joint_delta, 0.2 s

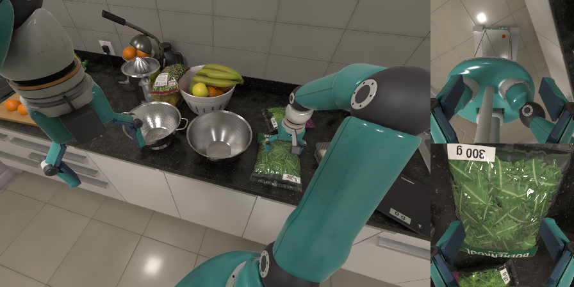R joints 53 6 111 -17 48 7, 267 -530 944, 0 0 -100, 77 64 0, 96. L joints -51 32 56 -13 108 49, 367 -57 1247, 0 0 -100, 0 -100 0, 96. Torso joints 537. Camera 116 -53 1510, 47 -44 -77, -69 -72 0

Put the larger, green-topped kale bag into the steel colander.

R509539499492461516500 L500499501500500500500
